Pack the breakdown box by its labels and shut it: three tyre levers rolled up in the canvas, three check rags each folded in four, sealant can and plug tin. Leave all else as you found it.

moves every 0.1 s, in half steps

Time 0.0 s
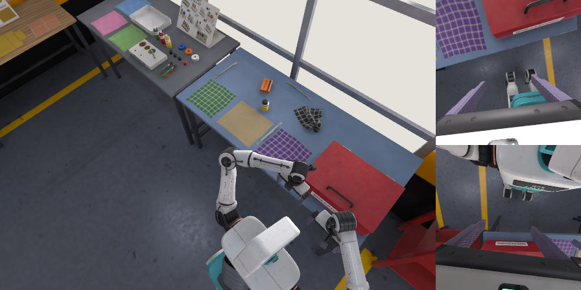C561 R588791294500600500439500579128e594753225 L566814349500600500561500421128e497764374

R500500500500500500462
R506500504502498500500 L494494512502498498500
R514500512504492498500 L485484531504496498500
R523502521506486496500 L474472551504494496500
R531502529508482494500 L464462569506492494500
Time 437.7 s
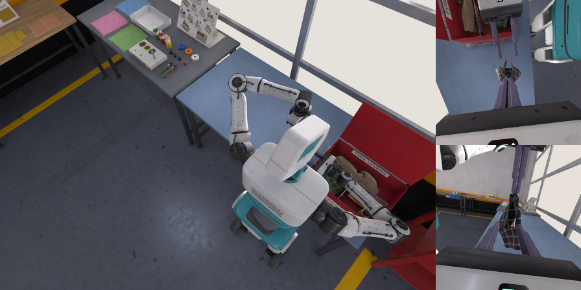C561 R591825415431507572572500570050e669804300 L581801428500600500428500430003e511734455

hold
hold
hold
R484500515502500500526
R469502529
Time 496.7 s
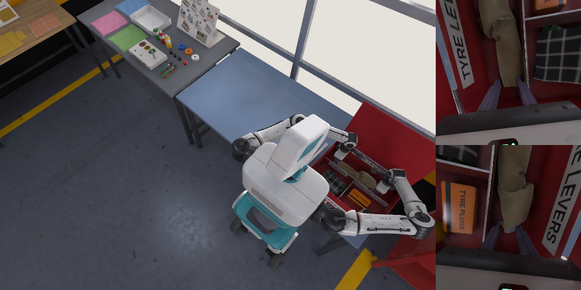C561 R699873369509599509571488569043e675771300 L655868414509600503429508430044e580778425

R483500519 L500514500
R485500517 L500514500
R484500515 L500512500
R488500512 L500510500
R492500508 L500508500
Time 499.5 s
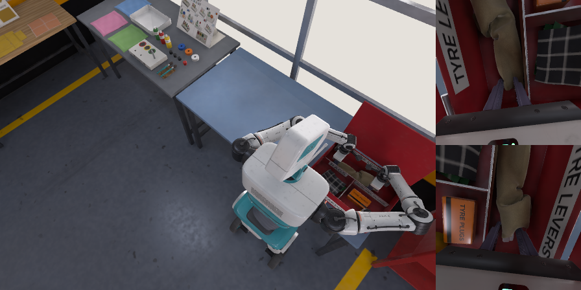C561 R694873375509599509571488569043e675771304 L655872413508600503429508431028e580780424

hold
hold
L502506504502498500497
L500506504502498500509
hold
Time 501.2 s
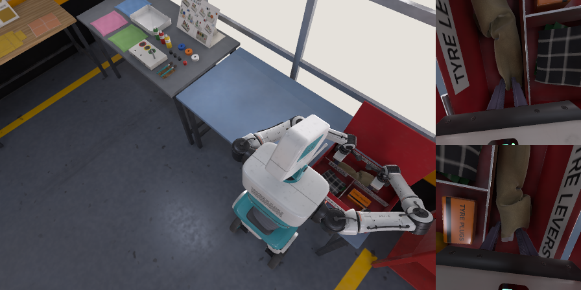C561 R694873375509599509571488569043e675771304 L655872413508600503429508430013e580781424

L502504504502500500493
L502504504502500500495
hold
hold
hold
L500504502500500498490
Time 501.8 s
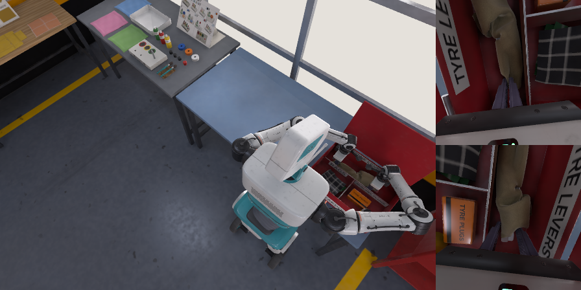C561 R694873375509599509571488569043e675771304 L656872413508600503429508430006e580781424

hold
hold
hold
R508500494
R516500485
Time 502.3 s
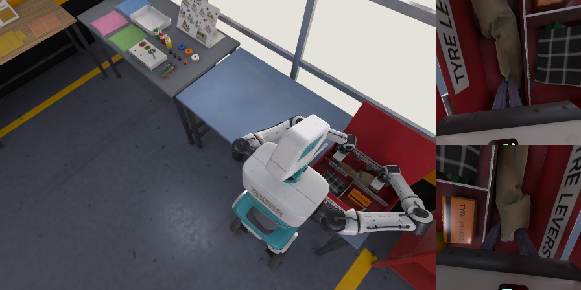C561 R694873375509599509571488569043e675771303 L656872413509600503429508430005e580780425

R523498475
R529498471
R531500469
R531500469
R529492473
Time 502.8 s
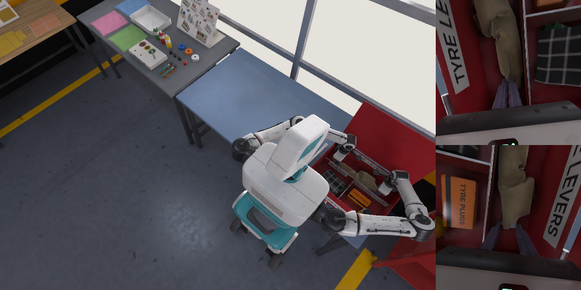C561 R701873367509599509571488569043e675772297 L656872413509600503429508430005e580780425

R529486477502500498500
R521484483502500496500
R514486492502500496500
R508492498
hold
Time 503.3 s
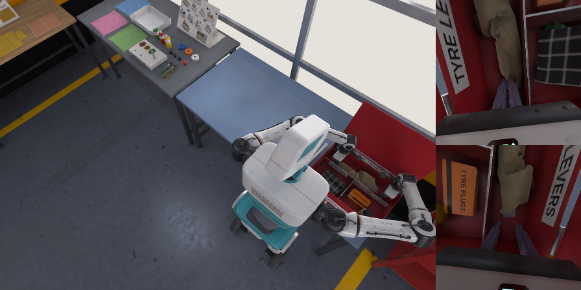C561 R707869363511599511571485569043e674771292 L656872413509600503429508430005e580780425

hold
hold
R502502504502500500460e500494504
R504502510504500498460
R507502516504500496460
R507504518506500494500
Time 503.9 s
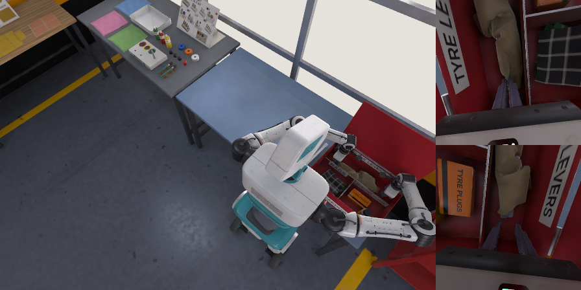C561 R708869365513598512570482569028e674770293 L656872413509600503429508430005e580781425

R503504518506500494472
R497504516
R493504516e502514506
R491504516
R488506512
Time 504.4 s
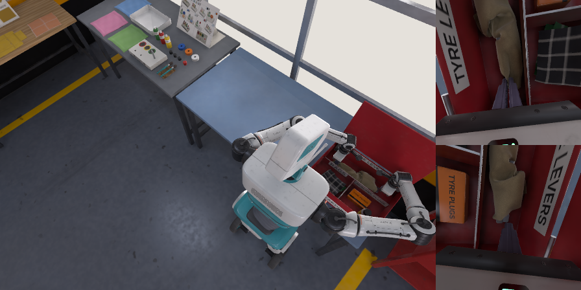C561 R707870369515598515570479568000e674772295 L656872413509600503429508430005e580780425

R486504514
R490502510
R494502506
hold
hold
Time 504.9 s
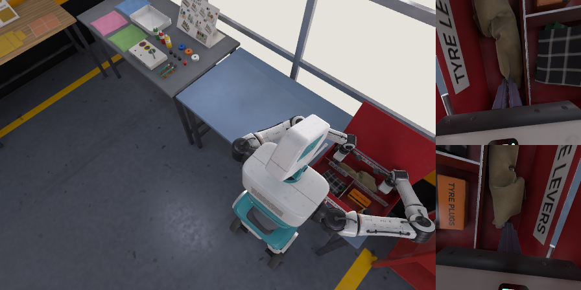C561 R704871371515598515570478568000e675773296 L656872413509600503429508430005e580780425

hold
R500508500
R498516500
R498518500
R498516500
R496518500500500500500
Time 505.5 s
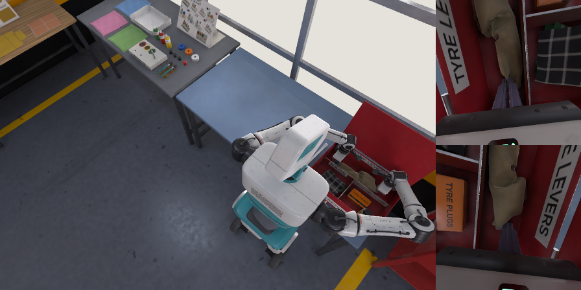C561 R704872372516598515570478568000e675774297 L655872413509600503429508430005e580780425

hold
hold
hold
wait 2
L500502506
L498498508
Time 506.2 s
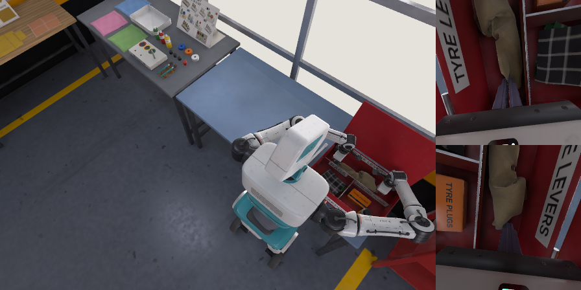C561 R704872372516597516570477568000e675774297 L655872414509600503429509430005e580780425

L494496514500500502500
L493496518502500502500
L489498518
L487500518e494486514
L485502523502498504500
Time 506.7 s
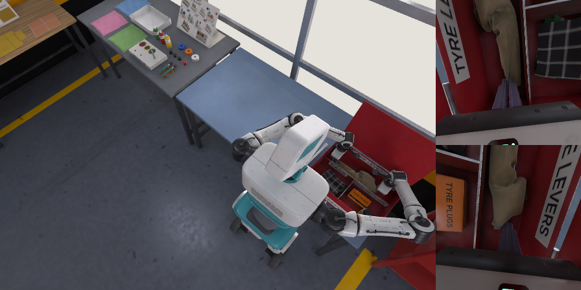C561 R704872372516597516570477568000e675774297 L653871417509600503429509431005e578778428

L483502525
L483500525
L481500527504500504500
R498518498 L481502529
L483502525
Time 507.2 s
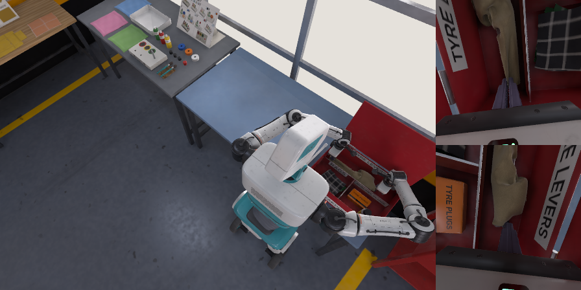C561 R704872373516597517570477568000e675774297 L650871420509600504428509431005e576777432

L485502525504498506500
L485502525
hold
hold
hold
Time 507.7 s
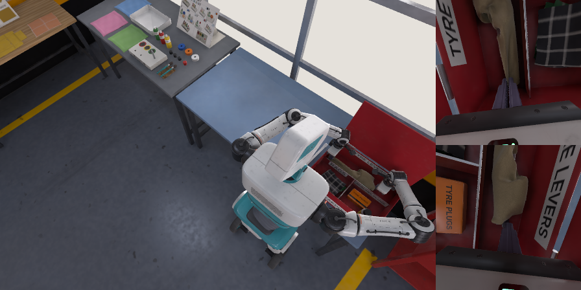C561 R704873373515597517570477568000e675774297 L649871422507600504429508431005e575776433

hold
hold
hold
hold
hold
hold
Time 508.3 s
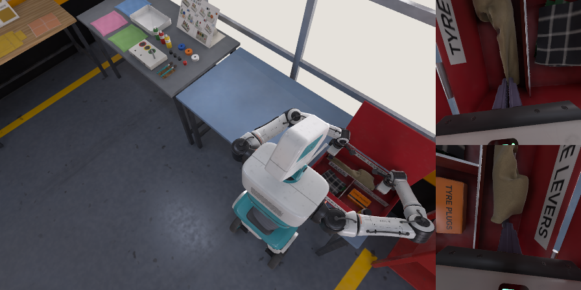C561 R704873373515597517570477568000e675774297 L648871422507600505429508430005e575776433

hold
hold
hold
L502500504
L506500498
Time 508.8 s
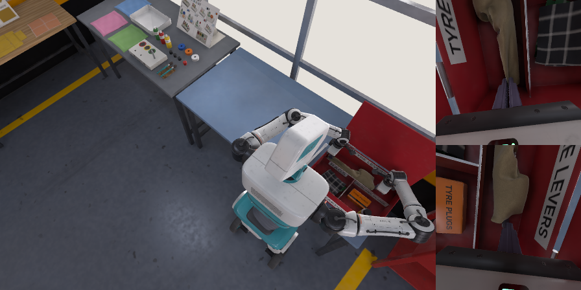C561 R704873373516597517570477568000e675774297 L648871422507600505429508430005e575776433

L508502492
L510502490
L508502492
hold
hold
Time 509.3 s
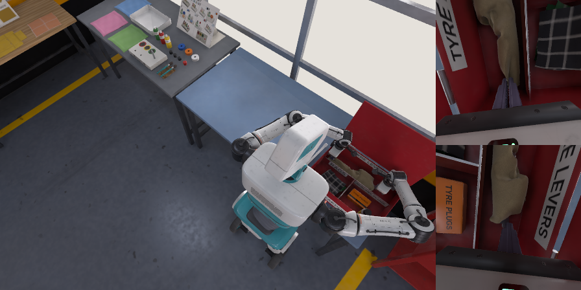C561 R704873373516597517570477568000e675774297 L650871421506600506429508430005e577777430

hold
hold
hold
L504502500
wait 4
R502510490496500500540
R502502490496500500540
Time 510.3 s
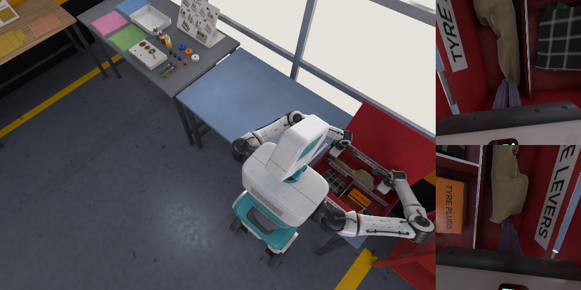C561 R704873373516597517570477568000e675774297 L650871421506600506429508430005e577777430

R502490490498500500540
R500478492498500500540
R496470496496500502540
R492472496494500504530
R490472496492500506500
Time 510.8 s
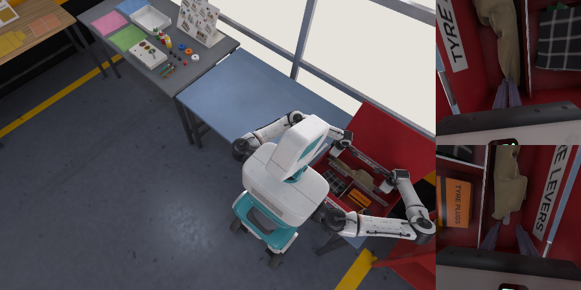C561 R703867370514598513570481568044e674772295 L650871421506600506429508430005e577777430

R486474496492500508500
R484482503494500506500
R480490509494500504500
R478498513
R483502517
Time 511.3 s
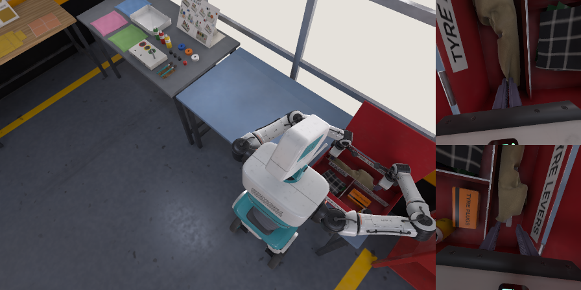C561 R699863371509599508571488569044e675770298 L650871421506600506429508430005e577777430

R486504512
R488502510
hold
hold
hold
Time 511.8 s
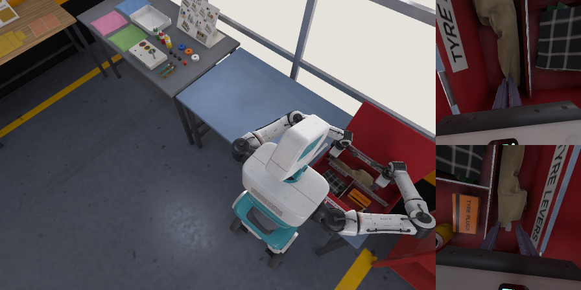C561 R696863374509599508571488569044e675770300 L650871421506600506429508430005e577777430

R498498500504494496488
R496494500506488492500
R494490498508482486500
R492490498509476484500e495490470
R494492502506472486500
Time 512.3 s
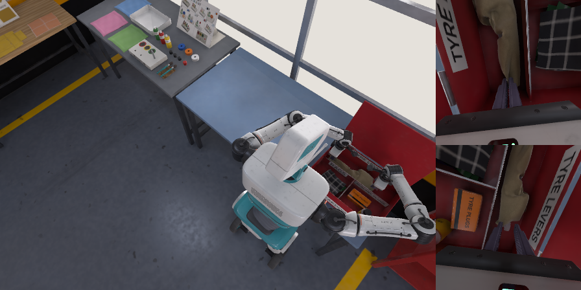C561 R695862374516598514562479576032e674768294 L650871421506600506429508430005e577777430

R496496504500468490500
R498498502496468492500
R498500502494468494500
R498500502494468494500
R498500502494468494500
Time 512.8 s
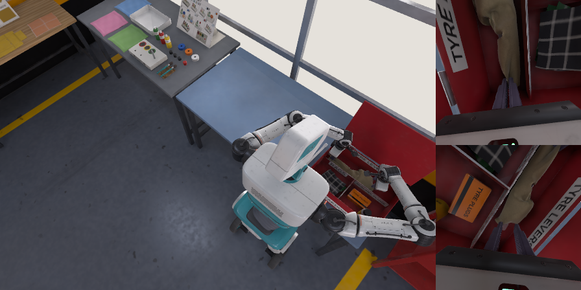C561 R694860375519596518531477592032e674768293 L650871421506600506429508430005e577777430

R498500502494468494500
R498500504494466494500
R498500504494466494500
R498500502494468494500
R498500502494468494500
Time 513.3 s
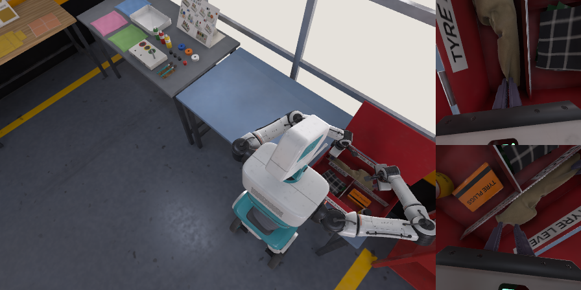C561 R693860375519596518500482598032e674768293 L650871421506600506429508430005e577777430

R498500502494468494500
R498500504494468494500
R498500504494468494500e500492506
R500500502494468494500
R500498502494468494500
